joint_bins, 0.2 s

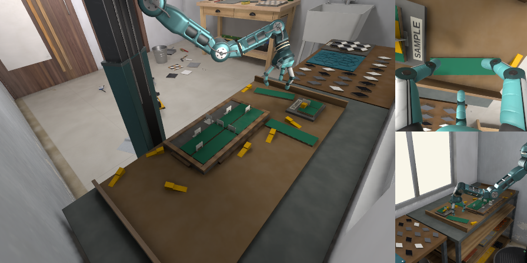R joints -22 45 67 -35 -92 -123, 615 146 87, 0 0 -100, -73 68 1, 91, tips 0 -54 152, 46 27 152, -46 27 153. Torso joints 635. Base. Camera 521 -842 563, -26 72 -64, 96 28 -7

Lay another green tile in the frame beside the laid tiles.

128 125 127 128 131 131 156 128 128 128 128 128 128 128 128 128 128 128 128 128
